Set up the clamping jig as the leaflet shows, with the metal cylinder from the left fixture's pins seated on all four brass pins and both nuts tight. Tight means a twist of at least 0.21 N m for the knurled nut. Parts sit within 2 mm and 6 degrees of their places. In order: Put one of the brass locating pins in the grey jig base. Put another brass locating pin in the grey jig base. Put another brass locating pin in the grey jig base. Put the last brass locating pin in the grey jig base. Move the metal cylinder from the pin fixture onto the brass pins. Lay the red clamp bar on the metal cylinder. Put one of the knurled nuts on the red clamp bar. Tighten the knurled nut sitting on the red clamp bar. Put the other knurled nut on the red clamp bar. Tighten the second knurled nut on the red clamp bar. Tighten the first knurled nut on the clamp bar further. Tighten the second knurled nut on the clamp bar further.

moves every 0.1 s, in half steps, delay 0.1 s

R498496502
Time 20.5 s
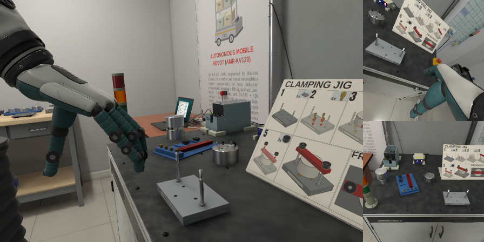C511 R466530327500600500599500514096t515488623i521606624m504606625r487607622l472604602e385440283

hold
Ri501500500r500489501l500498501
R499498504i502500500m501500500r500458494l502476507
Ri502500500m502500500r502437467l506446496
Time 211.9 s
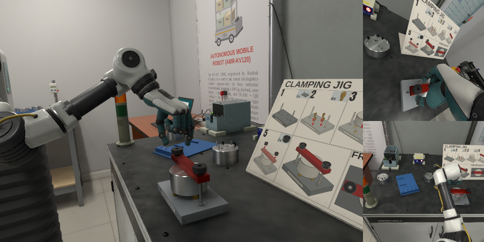C511 R493542399500600500597500474027t515518624i515576625m506543574r490540566l478539560e401530379

R498420502
R498428502t500495500i500505500
R498440502
R498454502
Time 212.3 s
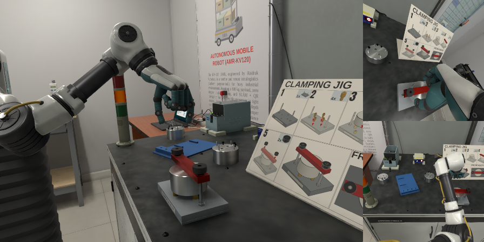C511 R493528399500600500597500474037t515511624i515583625m506543574r490540566l478539560e406525382

R498472502
hold
hold
hold
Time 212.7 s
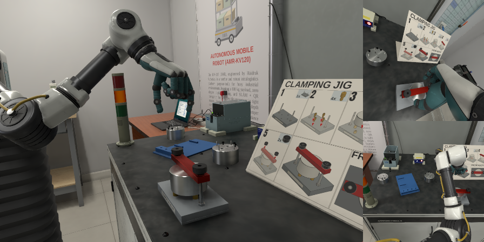C511 R493522399500600500597500474040t515509625i515584625m506543574r490540566l478539560e409524384

hold
hold
hold
hold
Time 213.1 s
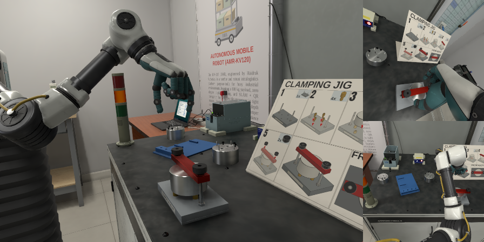C511 R493522399500600500597500474040t515509625i515584625m506543574r490540566l478539560e409524384

hold
hold
hold
hold
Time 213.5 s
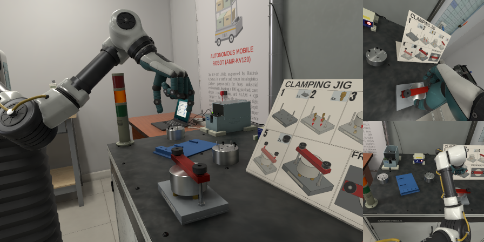C511 R493522399500600500597500474040t515509625i515584625m506543574r490540566l478539560e409524384

done
